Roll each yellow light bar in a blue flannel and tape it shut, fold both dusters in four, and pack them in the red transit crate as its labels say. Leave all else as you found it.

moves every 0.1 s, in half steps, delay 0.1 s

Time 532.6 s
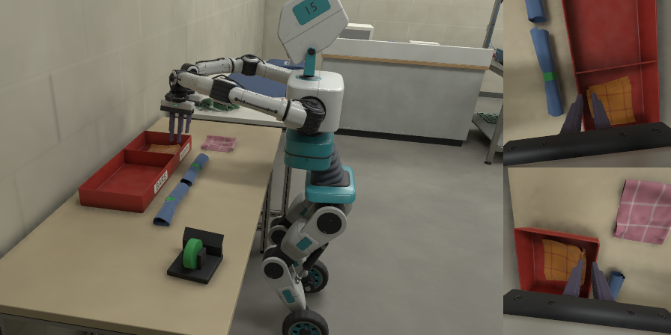C525 R433668701490599490598508484020e502600748 L428668671492600495402493516020e480598615

hold
R500500500
R504500504500500500504 L504500504500500500504
R525498518502500502500 L525500518502500500500
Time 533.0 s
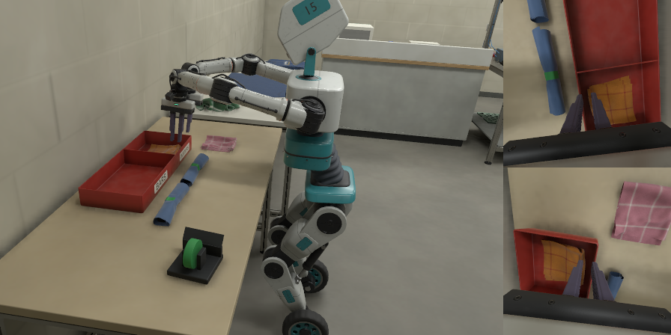C525 R433668701491599490598508485020e503600749 L428668671492600495401493516020e480597615

R548498537506502502507 L548498531502500500507
R561498546506502504500 L560496538502500498500
R563500548506500504503 L563498540504500498504
R563500548506500502500e542482560 L561500540504500498500
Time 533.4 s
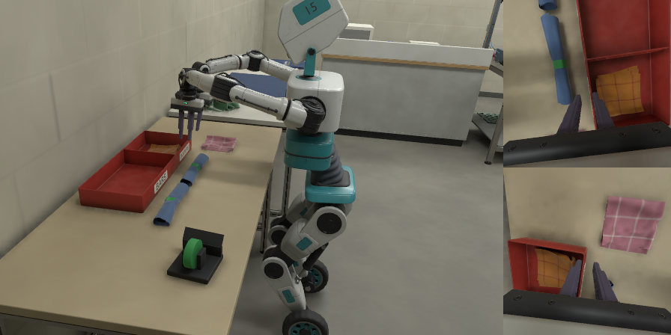C525 R445668710487599495598512484030e510597763 L440668679493600497401494516030e480595615

R563500548506500500503 L560500538504500498503
R563500546506500502500 L563502540e507486512
R563502546506500502500 L561502540502500498500
R561506544506500500500 L560504538504500498500
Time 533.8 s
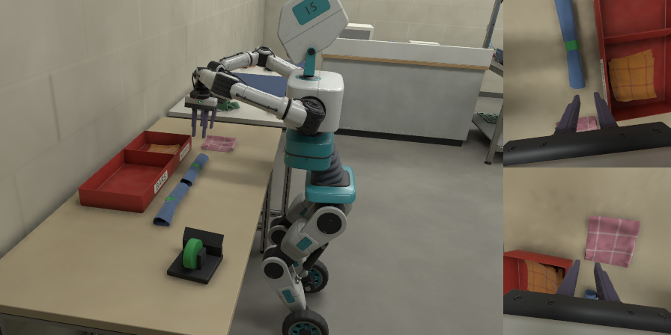C525 R459668721485599499598515485033e521594776 L454668688494600499401494515033e481593617

R559510542504502500503 L558508537504500498503
R556514539504502500500 L554514535
R554518537 L554520537
R552524535e544508533 L552524535e506502530
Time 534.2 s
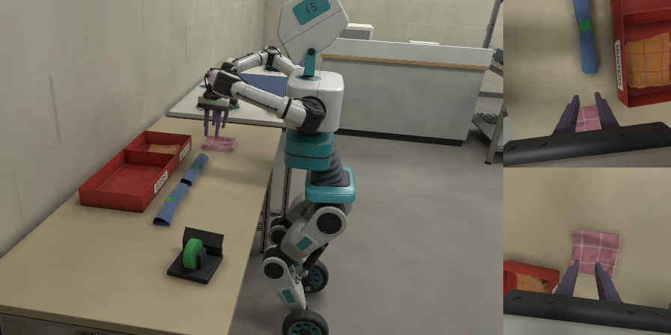C525 R472671729484599502597516484036e531596785 L466671696494600500401494515036e482593622

R550528531 L552528535e508502530
R548530529 L550530533
R548532529502500500500 L548532531
R548534527 L548532533
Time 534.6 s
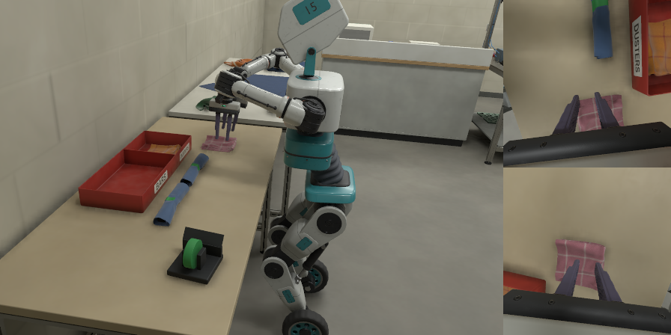C525 R483678736484599503597516484036e541600792 L478678703495600500401495515036e484595629

R546530525 L546530531
R529518516 L529518518
hold
hold
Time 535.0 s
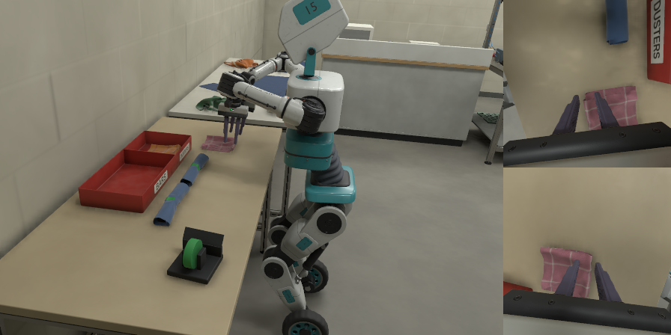C525 R489682740484599503597516484036e547603795 L484682707495600500401495515036e485597634

hold
R498512502498500496500 L498512502
R496522502498500494500 L496524504502500500497
R494526502500500494500 L496528504
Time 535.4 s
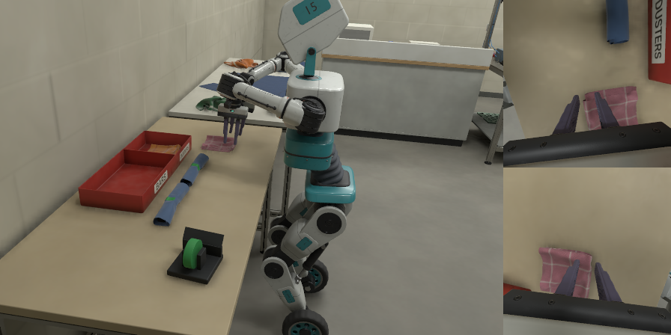C525 R489684740487599502598513484036e546604795 L484684708495600501401495515036e485599634

R496524500500500496500 L496526502500500500500e503506510
R498522500500500496500 L498524502e502506508
R498518502 L498518502
R498516500 L500516500
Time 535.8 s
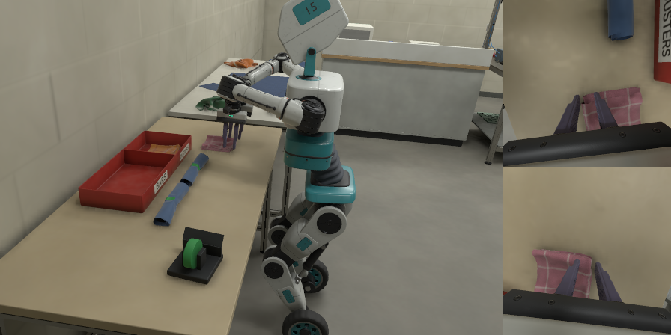C525 R488689740490599502598510484036e544605794 L483689708495600501401495515033e485601636

R500514500 L500514500
R500512500 L500512500
R500512500 L500512500
R500514500 L500512500
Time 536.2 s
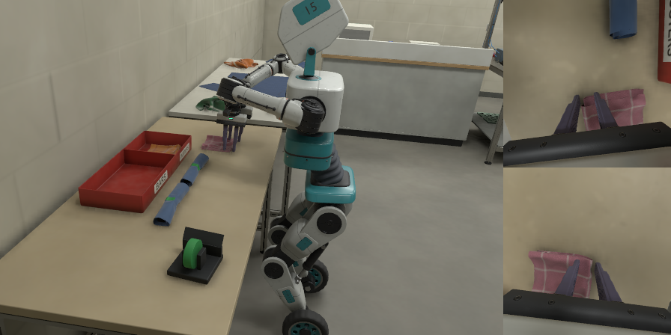C525 R488692740490599502598511484036e543606794 L483692708495600501401495515033e485603636

R500512500500500500494 L500512500500500500496
R498506500 L498508500
R496502500500500500490e496496498 L496502500500500500492
Re498492498 L496502500
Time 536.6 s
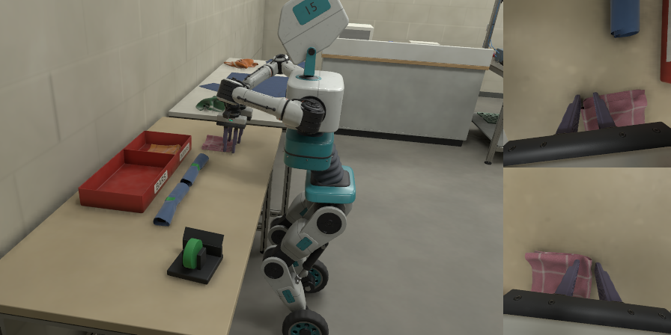C525 R488693740490599502598510484036e542606794 L483694708495600501401495515025e485603636

R496502500500500500487 L496502500500500500495
R496500502 L496502500
R496500502500500500494 L496502500500500500497
R496500500 L496502500
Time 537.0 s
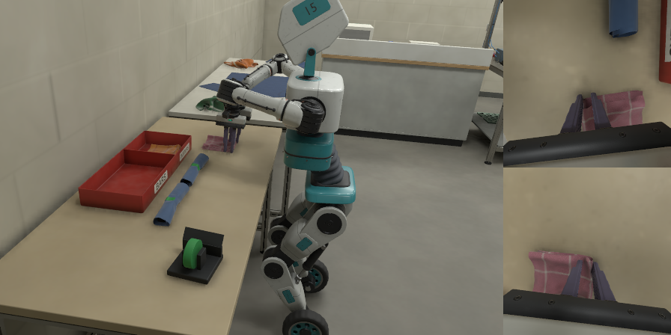C525 R487693740490599502598510484017e542606793 L482694708495600501401494515017e485604636

R496502500500500500497 L496502500498500500496
R496502502
R496500502500500500496 L498502500500500500497
R496500500 L496502500
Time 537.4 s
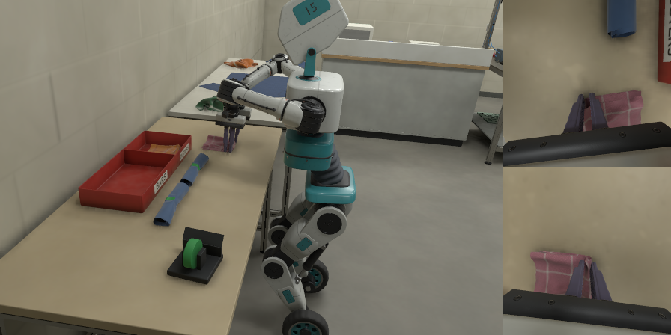C525 R486693741490599502598511484011e542606793 L482694709494600501401494515011e485604636

R496502500500500500497 L494502498500500498497
R496502500
R496502500500500500497 L494504500498500500497
R496502500
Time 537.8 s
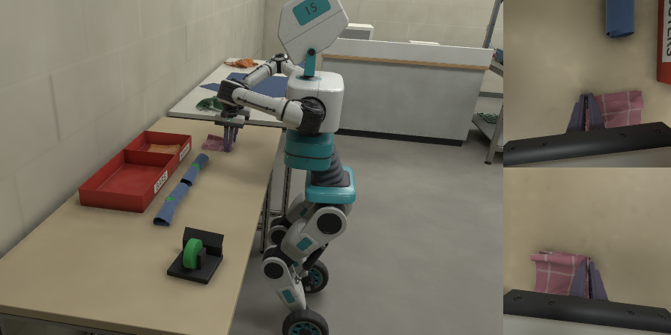C525 R485693741489599502598511484004e541606793 L480693709495600501401495515002e485604636

R496502502 L498510498
R496502502
R496502500 L496510498
R496502500500500500490
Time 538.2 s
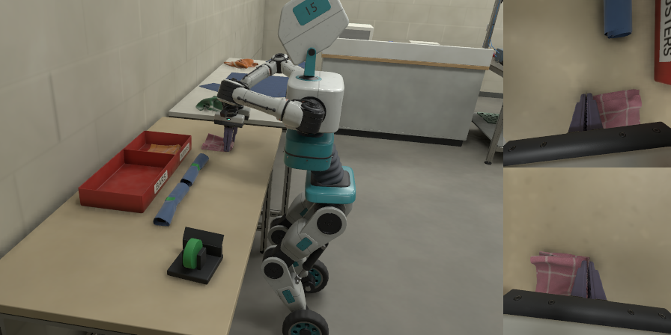C525 R485693741489599502598511484004e541606793 L480693709495600501401495515003e485604636

hold
hold
R498494500 L496500498500500502500
R496486500 L494490498500500504500
R496480500 L494482500500500506500
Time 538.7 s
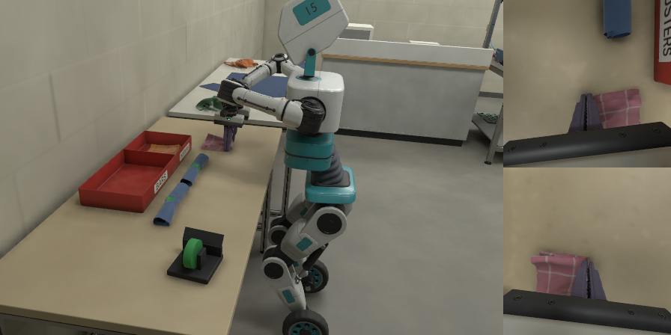C525 R484692741489599502598511484003e541605793 L480692709494600501401494515002e485603636

R496478502 L496476500500500506500
R494476502 L494474500500500506500e504474498
R490474501 L490472501500500504500
R486470501500500502500 L486470503500500502500
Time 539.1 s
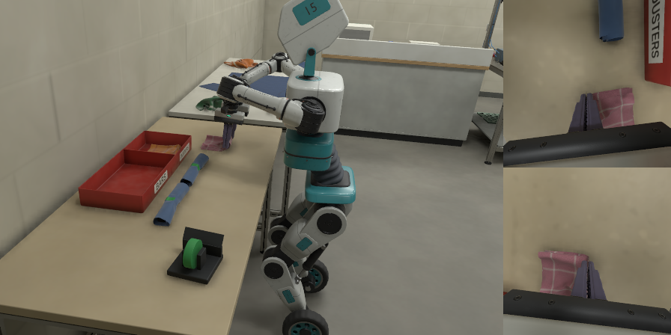C525 R483687741489599502598511484003e541603793 L478687709490599502402489515002e485599636

R484468503 L482468503500500502500
R482466503500500502500 L480464503500500504500
R482464503 L482464503
R482464503502500504500 L482466501500500502500
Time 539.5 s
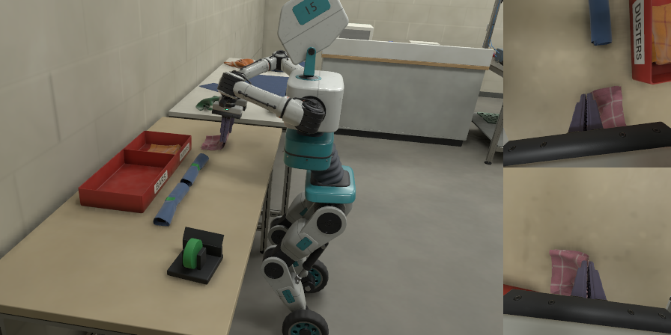C525 R479680742488599502598512484003e541601792 L474679710488599502402487515002e486596635

R482468503 L482468503
R488480501 L490480503500500502500
hold
L500500500
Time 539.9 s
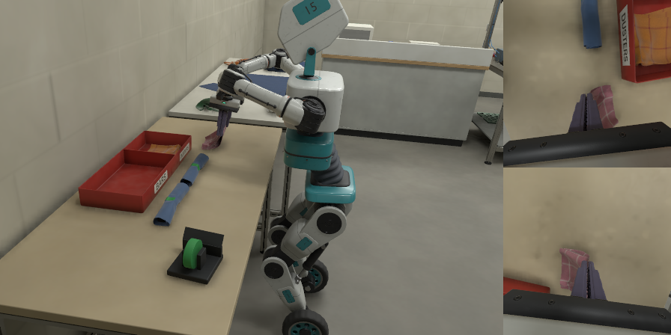C525 R477674742486599502598514484003e540599791 L472674710487599502402486515002e486594635

hold
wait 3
R502502502
hold
hold
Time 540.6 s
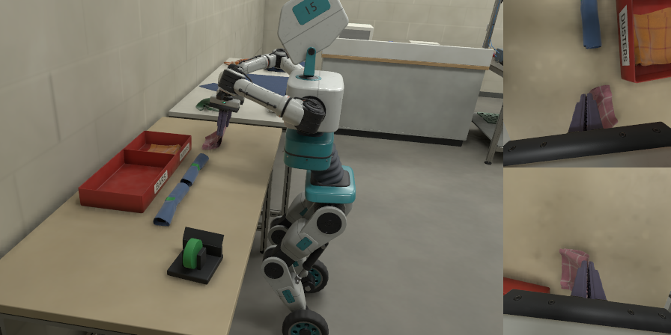C525 R477674742486599502598514484003e541599792 L472674710486599502402486515002e486594635

hold
R490478501500500502500 L490480501500500502500
R478456499500500504500 L480458499500500504500e506478498
R476448497500500504500 L476448499500500504500e508474496
R476450499500500504500 L474448500500500504500e508476498
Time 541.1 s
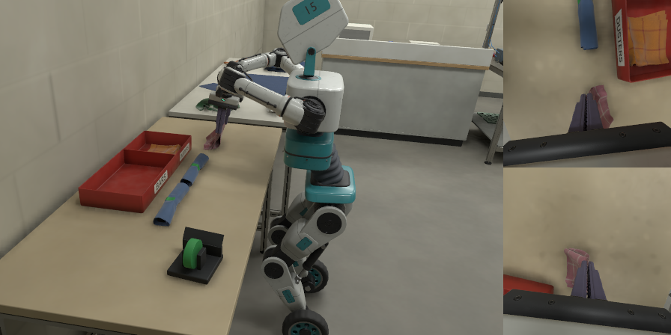C525 R474668742485599502598516484003e540597790 L469668710485599502402484515002e487591634

R476450501500500504500 L474450500500500504500e508478498
R474450500500500504500 L476452499500500504500
R474452496502500504500e487476485 L474452498500500504500
R472454494502500504500e489474485 L472454494500500506500
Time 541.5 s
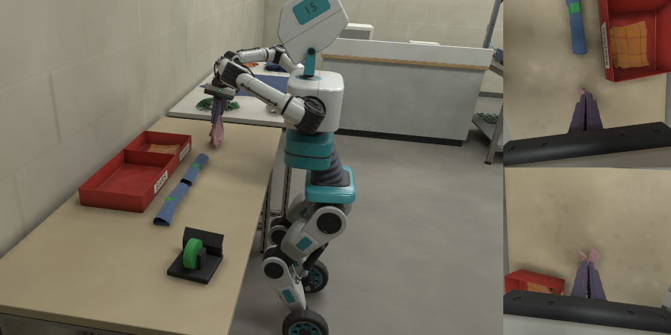C525 R468657742482598503597518484003e538592788 L463657710482598503403482515002e489586634

R469458490500500506500 L469458490502500506500
R467462486500500506500 L467460484500500506500
R463466480500500506500 L463464478500500506500
R460468474502500508500 L460468476500500506500
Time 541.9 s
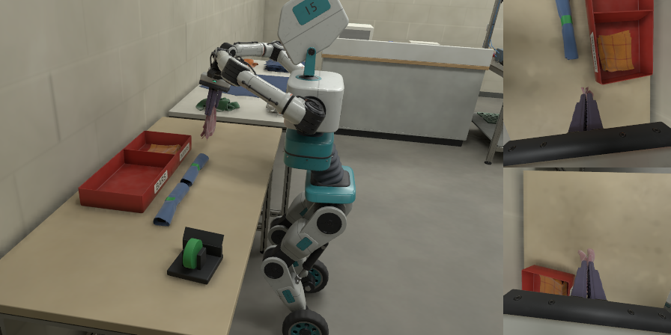C525 R461648739478598503596522485003e533588784 L456648707478597503404478515002e489583631

R458472471502500508500 L456472471500500508500
R456474467500500508500 L454476467502500508500
R454476465500500508500 L454478465502500508500e496486470
R452478465501500510500 L454478465500500508500e498486472
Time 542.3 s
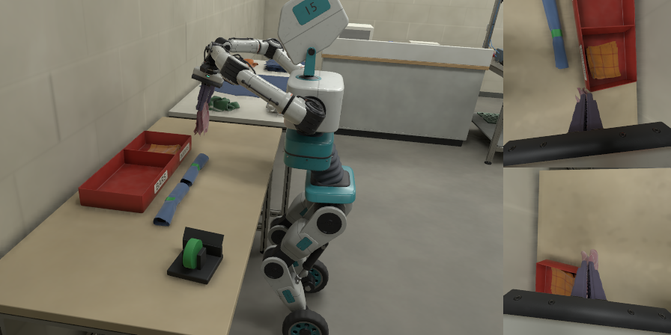C525 R452642732473596504595527485003e526585776 L446642700473596505405472515002e488581625

R452480467501500510500 L454478467500500508500e496492474
R452482467500500508500 L452484467500500508500e494498474
R452488467502500508500 L452488467500500508500e495500476
R450490469503500510500 L452490467500500508500e495500476
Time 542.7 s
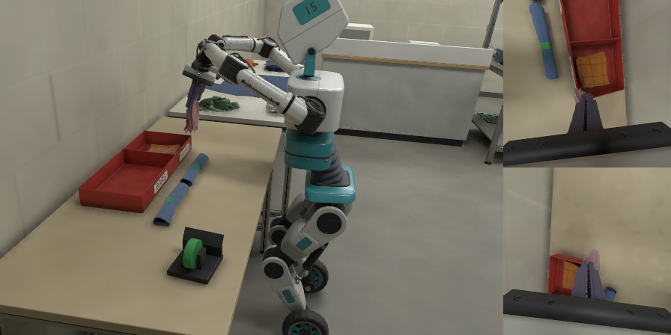C525 R441637725468594505593533485003e520583768 L436637693467594505407467515003e487580620

R450494471501500510500 L450494469501500510500e495502478
R450498471501500510500 L448498471503500510500e493504480
R448502471503500510500 L448502471502500508500e493508482
R446502471503500510500 L448504471500500508500e493510484
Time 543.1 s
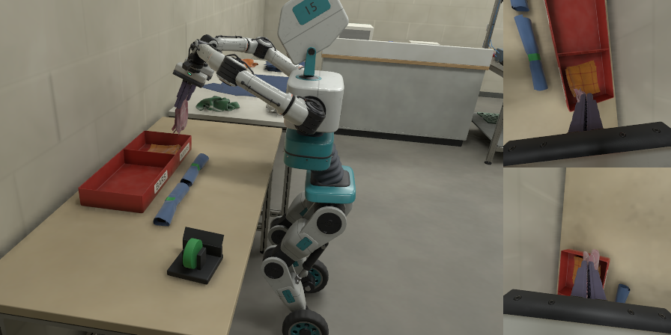C525 R430637718462592506591539485003e513583759 L425636686461592506409461515003e485581615

R448504473501500510500 L448504473501500510500e493510486
R448504473501500510500 L448504475503500510500e491510487
R448504473501500510500 L448506473502500508500e493510486
R448504473501498510500 L448504471501500510500
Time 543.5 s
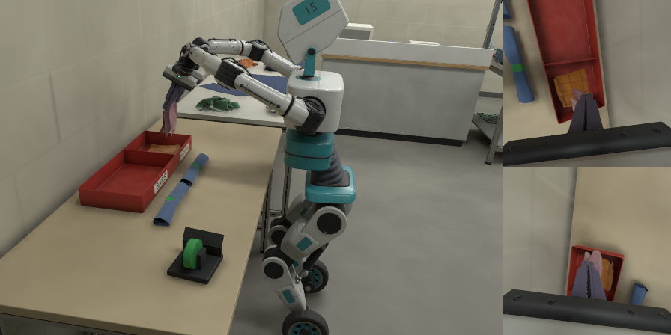C525 R418637712456589507588545486003e508585750 L413637680456589507412455514003e484584612

R448506473503500510500 L448504473501500510500
R448504473503500510500 L448504473501498510500
R450506475501500510500 L450506473502500508500
R452508477501500510500 L454508477502500508500
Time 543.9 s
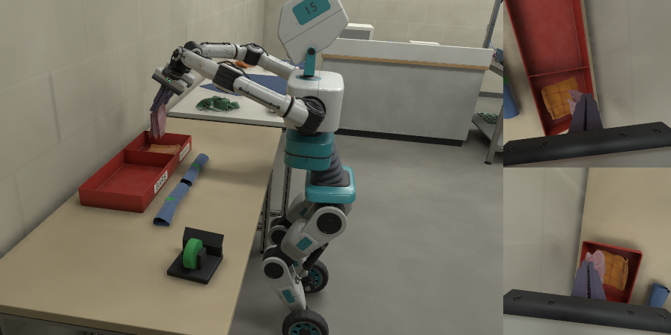C525 R407639706450586508585550487003e503589740 L402639674450586508415449513003e482587610

R459514482500500508500 L461514482500500508500
R467520488500500506500 L467522488500500506500
R476526495500500506500e491514483 L474528496
R482532499e493514490 L482534501500500502500
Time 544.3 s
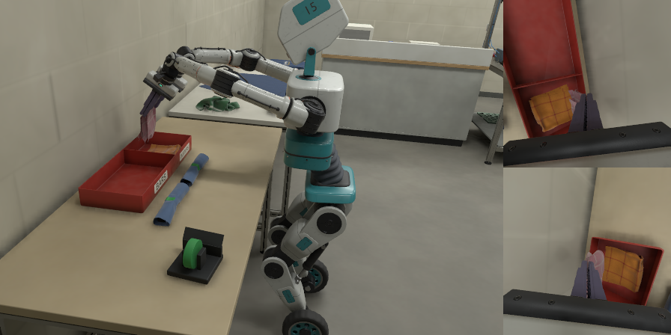C525 R399643703446584508583554487003e500593733 L393642670446584509417445513003e481591610

R484536501e494518492 L486534501
R486536503 L486536503500500502500
R486538503502500502500 L486536503
R486534503 L488534503500500502500
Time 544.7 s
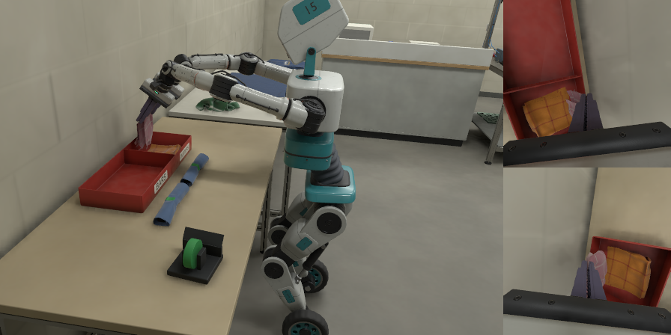C525 R396649703445583508582555487003e499596731 L390649671445583509418445513003e480594611

R492520500500500502500 L492520500
hold
hold
hold
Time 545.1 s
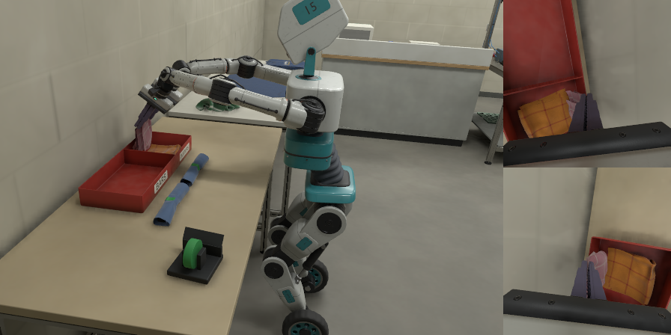C525 R394654703445583509582556487003e499599731 L389654671445583509418444513003e479597612

L500500500
hold
hold
R498498500
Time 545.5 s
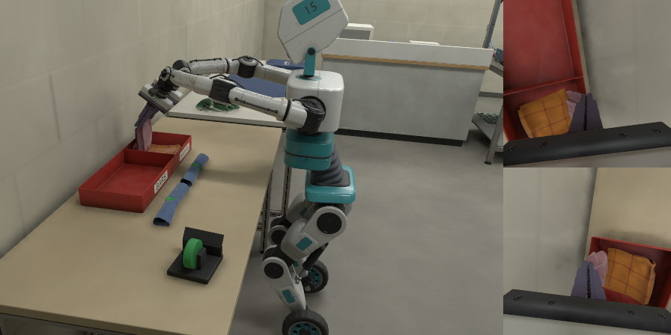C525 R394654703445583509582556487003e499599731 L389654671445583509418444513003e479597612

hold
hold
hold
hold
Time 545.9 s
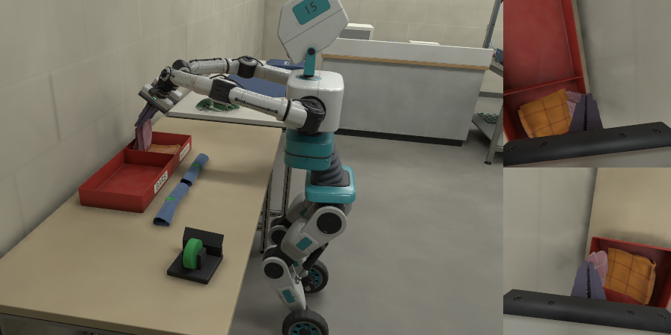C525 R394654703445583509582556487003e499599730 L389654671445583509418444513003e479597612

hold
hold
hold
hold
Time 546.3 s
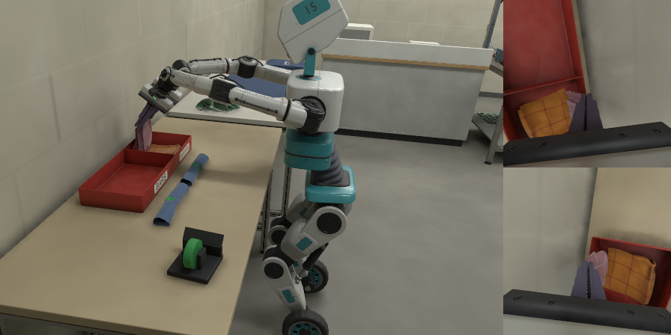C525 R394654703445583509582556487003e499599730 L389654671445583509418444513003e479597612

hold
R502510500 L500510500500500498500
R504518500500500498500 L502518500
R506522500500500496500 L506522500500500496500
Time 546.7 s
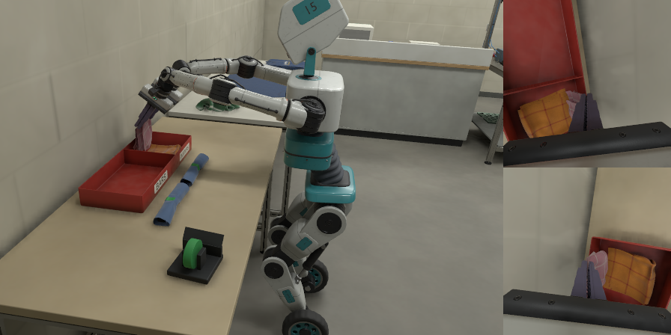C525 R394655703445583509582556487003e498600731 L389656671446583509418445513003e479598612

R510520495500500494500 L510522497500500494500
R516520495498500494500 L518520497500500494500e498498498
R522518497498500492500 L522518497498500492500
R524518499499500490500 L526518496497500490500
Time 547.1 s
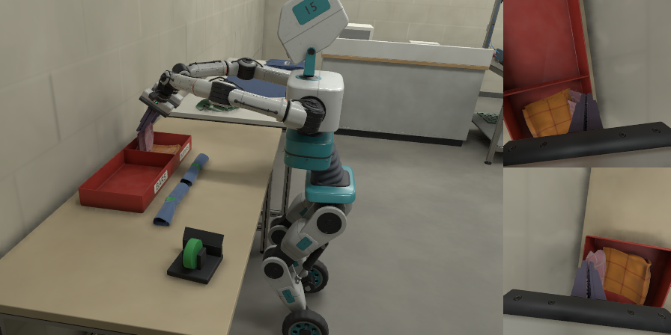C525 R397660703449585508584552486003e498602732 L392660670449586508415448513003e479599612

R526520496499500490500 L526520496499500490500
R528522494499500488500 L526522494499500488500
R528522496497500488500 L528522496497500488500
R528524496497500488500 L528524494497500488500
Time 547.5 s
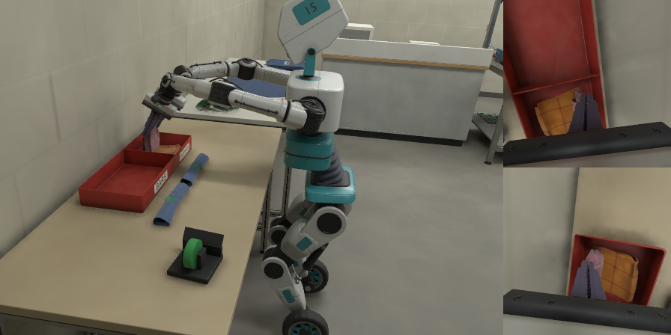C525 R403664702456590507588544486003e498603733 L398665670456590507411456514003e479600611

R528524496497500488500e500500504 L528524494499500488500
R528524494499500488500 L528524494499500488500
R528524496499500488500 L528524496497500488500
R528526496497500488500 L528526496497500488500
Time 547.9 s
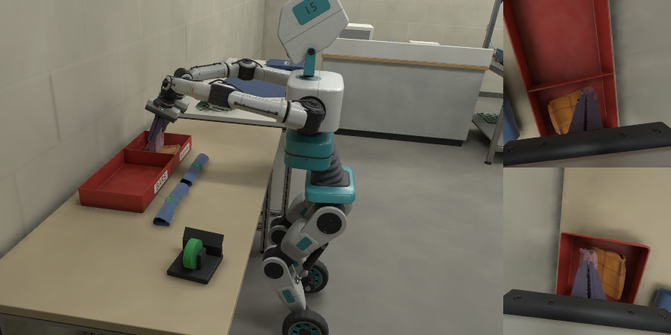C525 R409670701464593506592536485003e498603734 L404670668464593506408464515003e478601609

R526526496497500488500 L528526496497500488500
R526526496499500488500 L526524496499500488500
R524524497499500488500 L524524497499500488500
R524524495497500488500 L524524497497500488500
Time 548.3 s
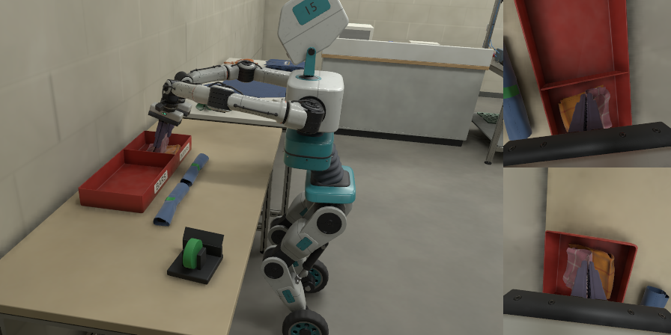C525 R415675700472596505595528485003e498606734 L410675668473596505405472515003e478604609

R524524497497500490500 L524526497497500490500
R524524497499500490500 L524524497497500490500e500504502
R526524496499500488500 L524524495499500490500e498504500
R526524496497500488500 L524524497499500488500
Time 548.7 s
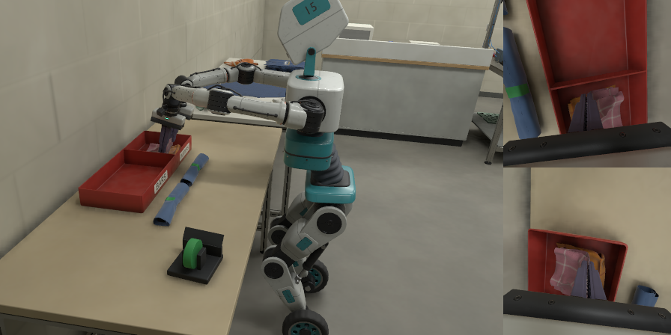C525 R420681699480598504597520485003e498608734 L415681667480598503403480516002e478605609

R524524497497500490500 L524524495497500488500
R514514499500500494500 L516514499
R504504500
hold
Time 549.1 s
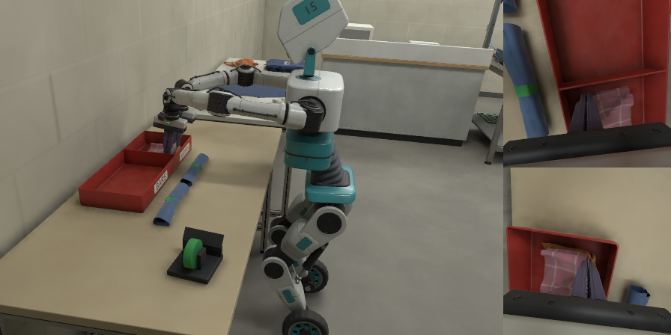C525 R424685699486599502598514484003e498610735 L419685666486599502402486516002e477607609

hold
hold
R502502500 L500504500
R502506500 L502506500
R502508500 L502508500
